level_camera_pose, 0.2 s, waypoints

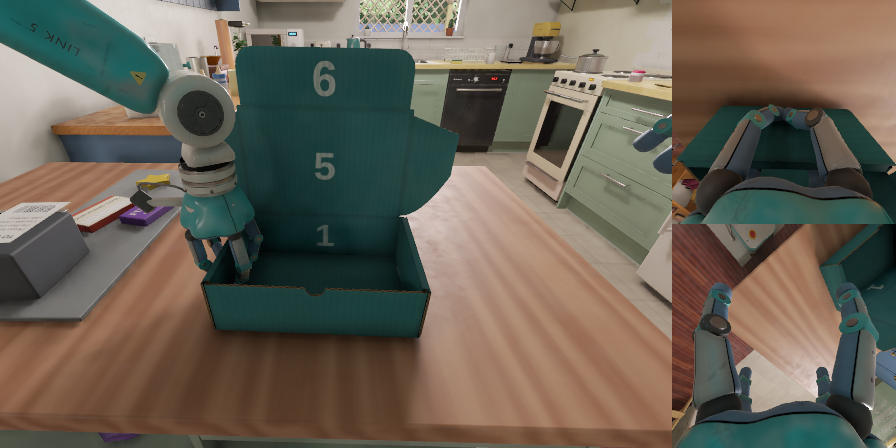R 293 91 207, -32 94 10, -11 -14 98, 126, tips 0 -73 123, 73 0 123, 0 73 123, -73 0 123. L -146 277 329, 0 100 -1, -70 1 71, 10, tips 0 5 122, 5 0 123, 0 -18 122, -20 0 122. Base. Head 0 31. Camera 1150, 0 52 85, 100 0 0
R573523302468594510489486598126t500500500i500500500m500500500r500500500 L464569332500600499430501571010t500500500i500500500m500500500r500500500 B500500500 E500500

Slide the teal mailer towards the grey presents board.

L464569332500600499429501571000t500478483i465500465m501527483r527500484 B541500500
